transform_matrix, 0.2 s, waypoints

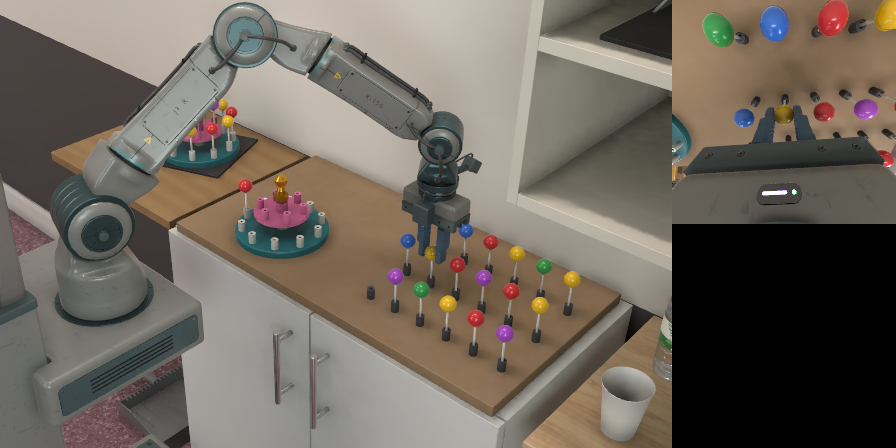R 505 -353 95, 0 0 -100, 2 -100 0, 26. Base. Camera -565 -1136 976, 61 58 -53, 69 -72 1
matrix: 1.000 0.018 0.004 0.505 0.018 -1.000 0.001 -0.353 0.004 -0.001 -1.000 0.095; gripper: 0.026
base: 0.000 0.000 0.000

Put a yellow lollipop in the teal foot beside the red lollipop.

matrix: 1.000 0.018 0.004 0.506 0.018 -1.000 0.001 -0.352 0.004 -0.001 -1.000 0.123; gripper: 0.021
